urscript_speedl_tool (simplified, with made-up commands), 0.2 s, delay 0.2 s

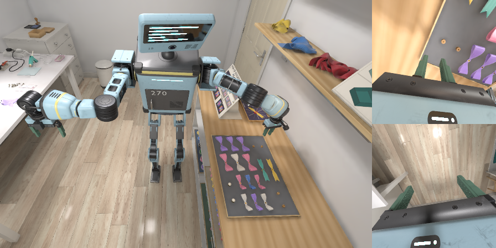R -624 742 645, 0 100 0, 100 0 6, 110. L 613 866 858, -1 100 1, -96 0 -27, 30. Base. Camera 969, 6 69 72, 100 -8 0

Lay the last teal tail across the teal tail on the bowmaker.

right: speedl(in_tool([0.000, 0.000, 0.000, 0.00, 0.00, 0.00]), a=5)
right: rq_move(0)
left: speedl(in_tool([0.210, 0.107, 0.002, 0.00, -0.02, 0.27]), a=5)
left: rq_move(185)
set_base([0.000, 0.000, 0.00])
